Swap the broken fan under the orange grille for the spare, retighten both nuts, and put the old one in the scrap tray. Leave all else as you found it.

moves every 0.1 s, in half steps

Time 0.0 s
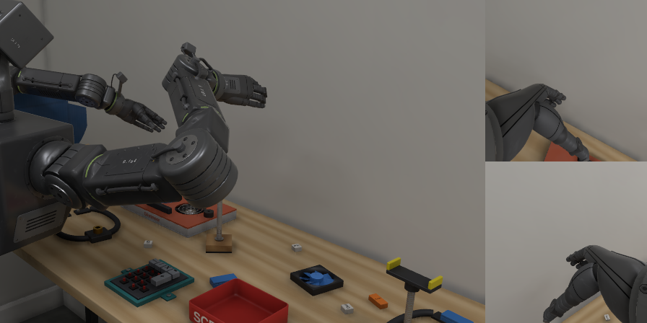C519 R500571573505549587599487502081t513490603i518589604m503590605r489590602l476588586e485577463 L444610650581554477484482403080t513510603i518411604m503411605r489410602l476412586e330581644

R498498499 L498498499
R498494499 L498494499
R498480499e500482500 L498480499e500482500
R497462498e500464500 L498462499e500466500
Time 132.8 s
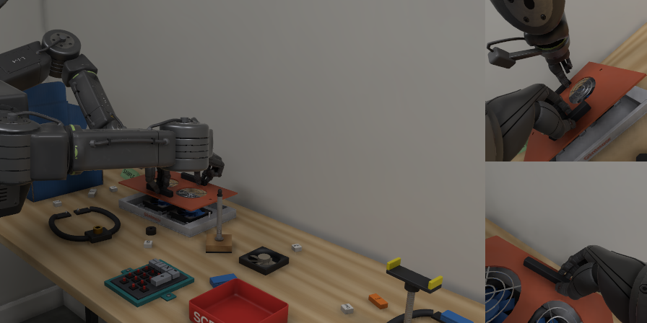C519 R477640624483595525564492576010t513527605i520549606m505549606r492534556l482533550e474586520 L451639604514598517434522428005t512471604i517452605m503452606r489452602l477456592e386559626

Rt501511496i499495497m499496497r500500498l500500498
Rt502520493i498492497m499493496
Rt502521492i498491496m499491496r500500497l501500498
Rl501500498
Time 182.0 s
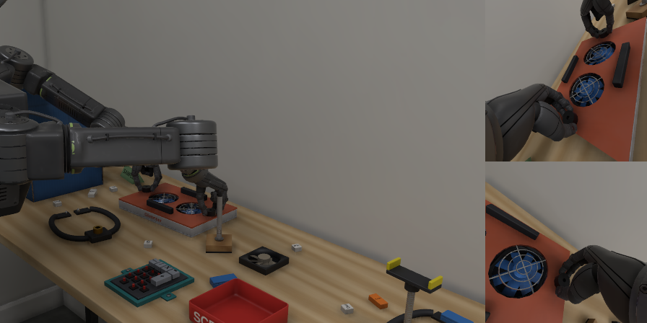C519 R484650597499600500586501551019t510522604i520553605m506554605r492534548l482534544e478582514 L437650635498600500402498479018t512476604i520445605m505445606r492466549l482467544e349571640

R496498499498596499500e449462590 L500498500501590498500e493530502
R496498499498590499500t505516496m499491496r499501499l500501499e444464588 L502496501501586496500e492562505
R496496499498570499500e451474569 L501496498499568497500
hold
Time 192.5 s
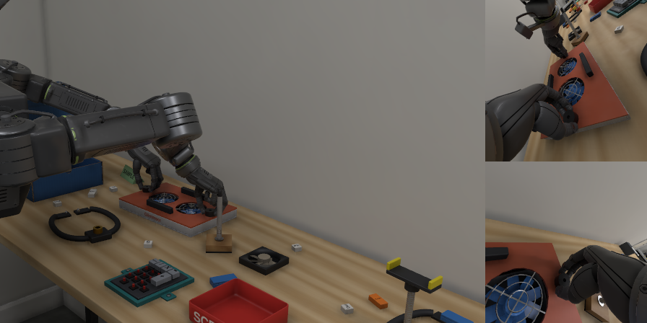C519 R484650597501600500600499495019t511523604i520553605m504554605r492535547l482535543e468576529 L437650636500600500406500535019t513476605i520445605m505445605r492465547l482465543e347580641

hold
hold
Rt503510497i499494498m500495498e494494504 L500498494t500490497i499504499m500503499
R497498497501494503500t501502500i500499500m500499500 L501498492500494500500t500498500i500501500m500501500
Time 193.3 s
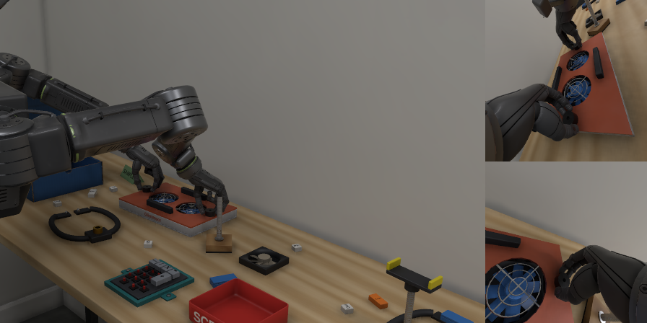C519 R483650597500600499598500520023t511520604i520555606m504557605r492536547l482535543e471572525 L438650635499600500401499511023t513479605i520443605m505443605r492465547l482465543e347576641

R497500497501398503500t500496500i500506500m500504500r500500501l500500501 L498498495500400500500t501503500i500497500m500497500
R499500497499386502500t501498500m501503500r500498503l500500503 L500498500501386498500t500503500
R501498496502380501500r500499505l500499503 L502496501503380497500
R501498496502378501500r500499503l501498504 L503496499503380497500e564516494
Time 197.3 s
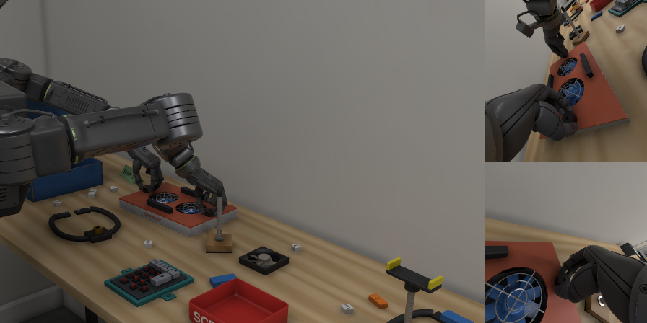C519 R483651597500600500600500496019t512523604i520554605m505554605r491535547l482535543e469576528 L437651635499600500406500534018t514476604i520447605m504444605r491466548l482465543e348579641

L500496494
hold
Ri499492498r500501500 Li499504498
Rt501507498i500496499m500496498 L500498496500500500500t500493498i499502499m500502499
R498498499499498502500t500499500i499500500m500500501r500499500e495498507 L501498498500498500500t500501500i500500501m499500500
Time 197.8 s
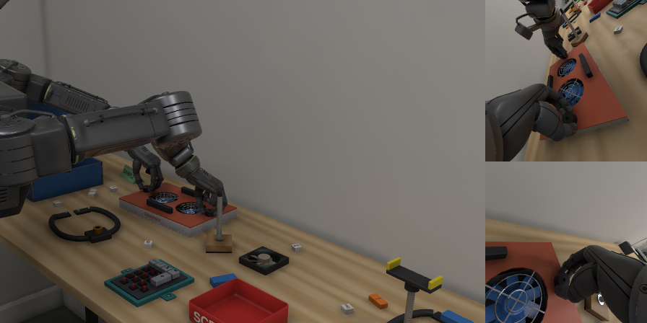C519 R483651597501600500600499494020t512522604i520554605m505554605r492536547l482535543e468575529 L437651635500600500406500535019t513477604i520446605m505444605r491465547l482465543e347580641

R498498499499480502500i500501500m500501500r500499500e504490495 L503498499500482500500i500499500m500499500
R499498497499456502500t500498500i500502500m500502500 L500498500502456501500t500501500i500499500m500498500e500480500
R499500497500430500500t500498500i500502500m500502499 L499500497501432503500t500501500i500498500m500497500e493486502
R498500495501414503500t500497500i500503500m500503500e543496437 L498500495499414502500t500503500i500497500m500496500e485510501
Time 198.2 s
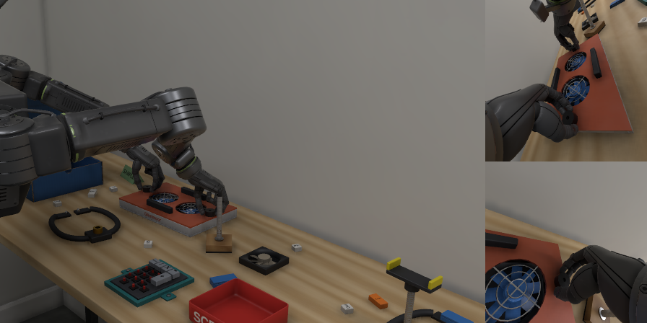C519 R483651597500600499598500521025t512520605i520557605m505557605r492535547l482535543e470573526 L437651635499600500401499510023t513479604i521444606m505441605r491465547l482465543e347578641

R497498497501402503500t500497500i500504500m500505500r500499502l500499502e548508424 L500498496500404500500i500497500m500498500
R500498496501390503500t501498500m500504500r500499505l500498504 L501496498501392498500t500502500m501500500
R500498496500380500500l501498504 L503496499503382497500m500501500
R501498496502378501500i500501500m501500500l500500502e528492438 L504496500503378497500
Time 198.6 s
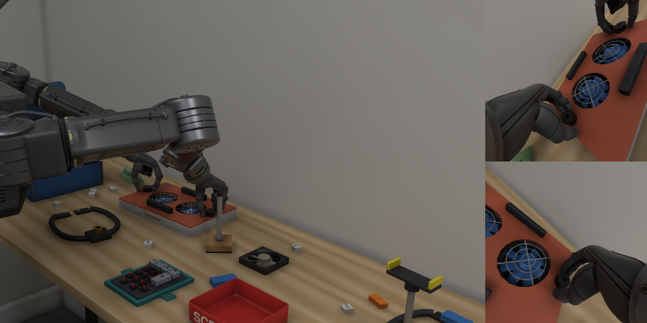C519 R483651597500600499565501576031t513518605i520560605m505561605r492534552l482533547e478573513 L437651635499600499414498450028t513481604i521441606m505440605r491465547l482465543e347582641

R500498496502382501500r500500502l500500501 L503496499503382499500e571516492
R501498498502390501500l500500501 L501496498503390499500i500498500r500500501l500500501e585494489
R502496501502400501500r500500502e512538474 L499498497502400501500t500501500m500499500l500501503e596474485
R501496503504406501500l501500501e512588473 L499500497502406501500r500501505e602448478
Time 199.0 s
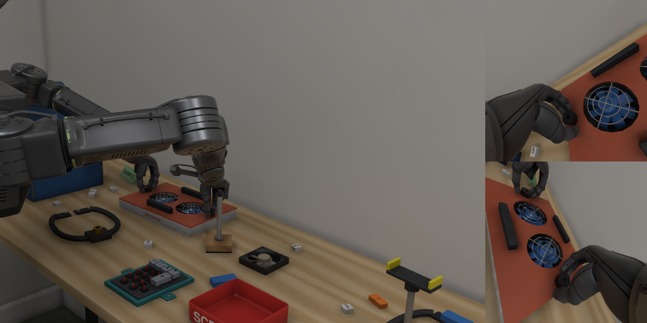C519 R483651597500600498514502599031t513517605i520561605m506560605r492534553l482533548e480572508 L438650635500600499454500411028t513481604i521440606m505440605r492465548l482466544e359582639

R502498501502398501500r500500502l501500501e504620482 L501500496499400502500i499499500r500501504l501501504e623414463
R502500494502388501500l500500501 L501498498501390503500e638398441
R500498494504408501500l500500502 L497494501501410503500r500500502l500501503e611416443
R497498497505444504500 L497494503504446501500r500500502l500501502
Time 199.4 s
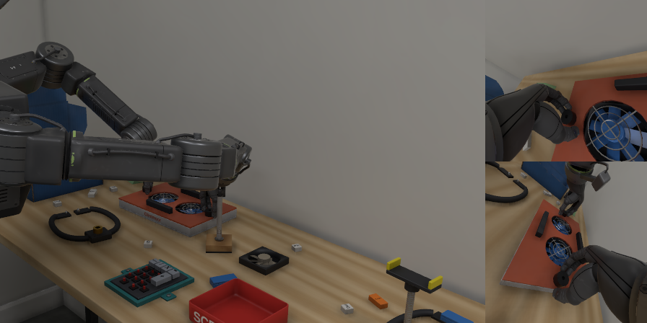C519 R484651597500600499456501590031t513517605i520561605m506560605r492534555l482533549e480589507 L438651635500600499511499401030t513482604i520439605m505439605r492466552l482467548e378568632

Ll500500501
R494498500 Lr500500502l500500501
hold
Rt500502500i500498500m500498500 Lt500499500i500502500m500501500
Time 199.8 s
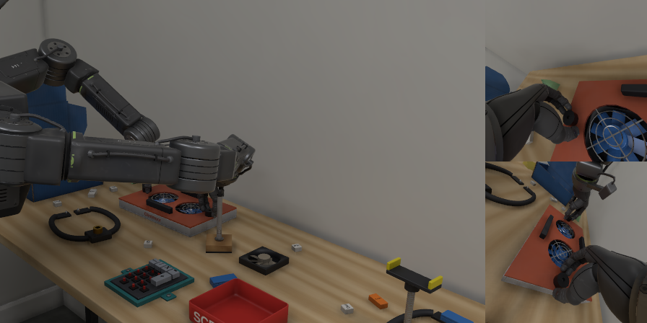C519 R483650597499600500448499585031t513517605i520561605m506560605r492534555l482533550e479591509 L438650635500600500520500402030t513482604i520439606m505439605r492466555l482467550e381566630

Rt500505500i500495500m500495500 L499500497t500496500i500506500m500504500
R496498499499502497500t500505500i500495500m500495500 L497500497497502501500e507490494
R496498499499504497500t500505500i500495500m500495500 L496500499497504501500t500496500i500506499m500504500e507488494
R496498499501506498500t499500500i500495500m500495500 L497498497500506500500t500496500i500501499m500499500e510482491
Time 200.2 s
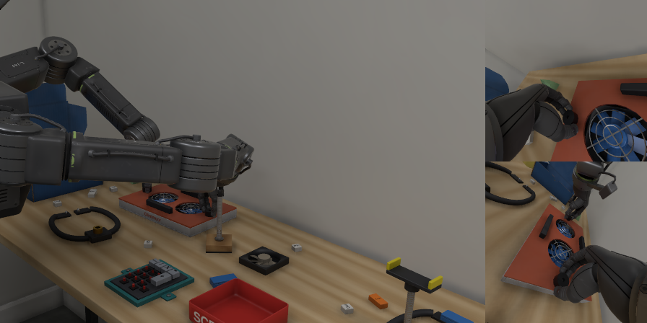C519 R483650597500600500449500586022t513521605i520555605m506555606r492534555l482533550e479591508 L438650635500600500519500402022t513478604i520443606m505442605r492466555l482467550e382564629

R497498497500508500500i500495500m500494500 L497498497500506500500m500499500e507490494
R497500497500510500500t500504499i500499499m500499499 L499498497500510500500t500499500i500503500m500501500
R499500497500524500500t502512498i499497499m499497498r500500499l500500499 L498498499500524500500t500494499i499507499m500505499r500500499l501500499
R499500497501542498500t503517496i499495498m499494497r500500497l501500498 L499498497500542500500t501489497i499510498m500508498r500500497l501500498
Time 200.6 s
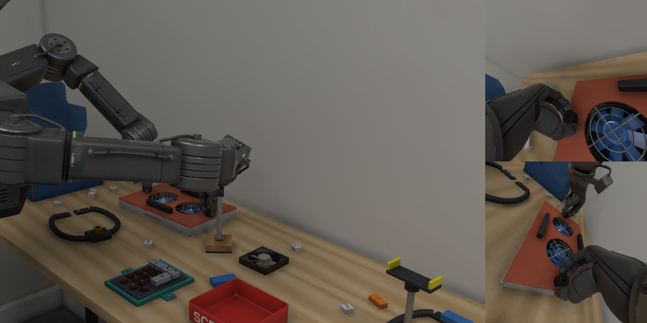C519 R483651597500600500457500590020t512521605i520554605m505554605r492534555l482533550e480590507 L438650635500600500510500400020t513477604i520443606m505443605r492466555l482467549e381562629

R499498497501566498500t503518495i499493498m499493497 L497498497500566500500t501486495i499510497
R499498497500584500500i499492498m500492497l501500498 L499500497500582500500t501485496i499511497m500508498l501500498e437506532
R497498497500596500500r500500498l500500498 L499500497500594500500t500487496i498511497r500500498l501500498e413534544
R495498496500602500500i499491497r500500498e494444515 L499498497498600499500r500500498e394554548
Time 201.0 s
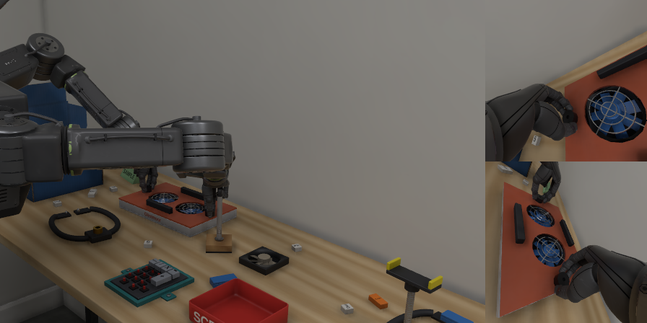C519 R483651597501600499504501600019t512523604i520554605m505554605r492534552l482533547e482581504 L438651635499600500463499407018t513475604i520444605m505444605r492466552l483467547e372563634

R494498498502606501500r500500498l500500498 L499498497499604497500t501487496r500500498l500500498e386564543
R496498499502614501500 L499498497499612497500t501486496r500500498l500500498e390560531
R498498499504624500500i498492498m500491497r500500498l501501498 L497498497501618498500m500507497r500500498
R498498499503622499500 L496498499501618498500t502485495r500499498l500499498e434522510
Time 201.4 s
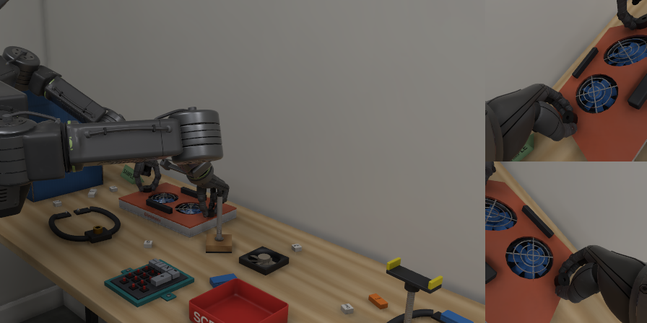C519 R483651597500600499565501576019t511523604i520553605m506554605r492534550l483533545e480578508 L438651635498600500414498450018t512476604i520445605m505444605r492467549l482467545e354572640

R498498499503614499500 L497498497499610497500
R498498499501604498500t505517495r500501498l500500499e464512572 L499498497499600497500e489490500
R498498499498596499500e455492579 L502498501499592497500e496508500
R496498499498592499500e447474585 L504498501501586498500r500499499l500499499e494550504
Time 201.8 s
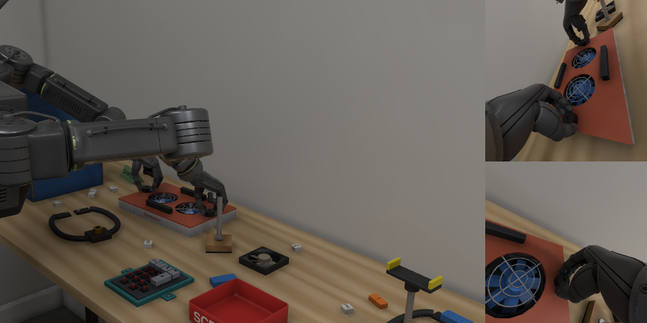C519 R483651597500600500597500526019t511523604i520553605m506554606r492534548l482534544e475580519 L437651635499600500400499506018t513477604i520445605m505445604r492466548l482466544e349572640

R496498499498584499500e445470580 L503498499501580498500
R496498499500558500500 L501496498499556497500e496556500
Re477492532 Li499508498m500504499r499499499
Le498520499
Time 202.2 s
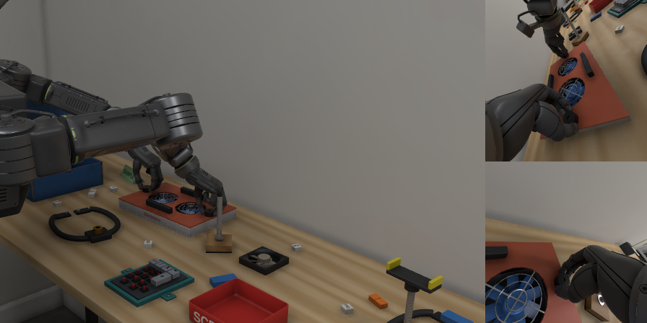C519 R483651597501600500600499495019t512523604i520553606m506554606r492535548l482534544e469576528 L438651636500600499406500535018t514477604i520446605m505446604r492465547l482465543e347580641

hold
hold
hold
R496498499t503511497i499494498m499493497r500501499e493494508 Lt500488497i499506499m500503499
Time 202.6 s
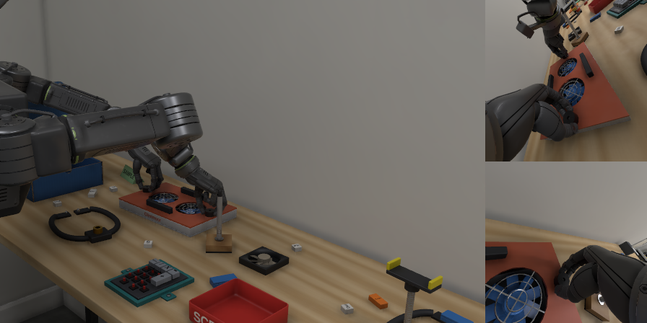C519 R483651597501600500600499495019t512523604i520554606m506554606r492535548l482534544e469576529 L438651636500600499406500535019t513477604i520446605m505445605r491464547l482465543e347581641

R498498499499494502500t501503499i500498499m500498499r500501500e495492507 L500498494502494501500t500497500i500502500m500501500
R499498497499472502500t500499500i500501500m500501500r500499500e507486492 L500498494502472501500t500501500i500499500m500499500
R499498497499446502500t500499500i500502500m501502500r500499500 L500498496502446501500t500501500i500498500m500498500
R497500497499422502500t500498500i500502500m500502500 L498500495502422501500t500501500i500498500m500498500
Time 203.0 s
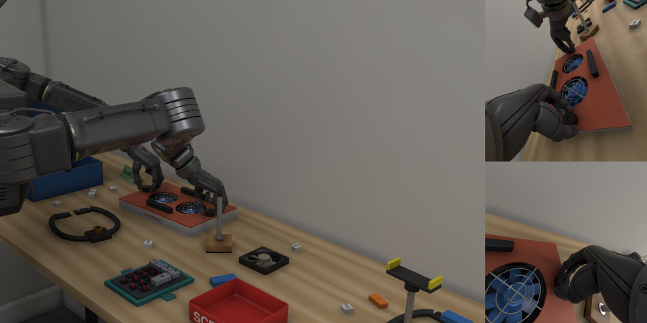C519 R483651597500600500599500514023t512521605i520556606m506557606r492534548l482534544e470573527 L438651635499600500401499517023t513479605i520444606m505444605r491464547l482465543e347579641

R497500497499406502500t500498500i500502500m500502500e544504433 L498498495500408500500t501501500i500497500m500497500
R499498497499394502500t500495500i500506500m500505500r500500501l500500501 L500498494500396500500t501503500i500496500m500496500
R499498497499382502500t500497500i500505500r500499502l500500503 L501498498501384498500
R501498496500378500500i500503500r500500505l500499502 L503496499501378496500
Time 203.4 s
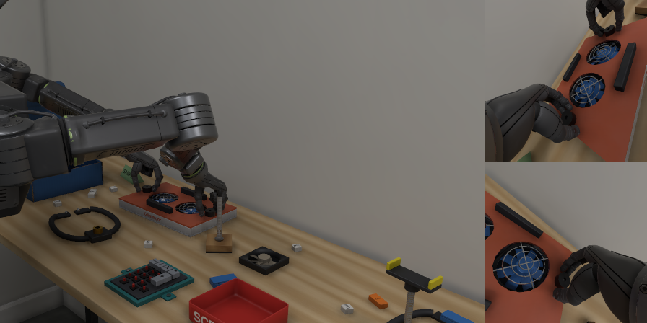C519 R483651597500600499572501569032t512517604i520561606m506561606r492534549l482533545e477573516 L437651635498600499409498458029t514482605i520441606m505439605r491464547l482465543e347579641

R500498496501378503500m500501499r500500504l500499504 L502496501503380497500
R500500496501384503500r499500502 L503496499503386499500t499500500i500498500r500500501l500500501e576516490
R501498498501394503500t500501500m499500500r499500502l500500503 L501498498502394501500r501503503l500501504e588492486
R504498501504402501500e512562474 L501500498502400501500i500500499r500502505e601464480
